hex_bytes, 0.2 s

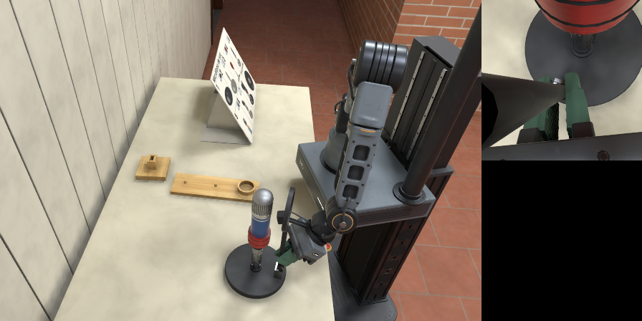R 139 839 582, -64 76 -12, -18 0 98, 11. Base. Camera 1753, 2 66 75, 100 -4 0

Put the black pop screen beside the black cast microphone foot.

8008008007F78057FE856800800800
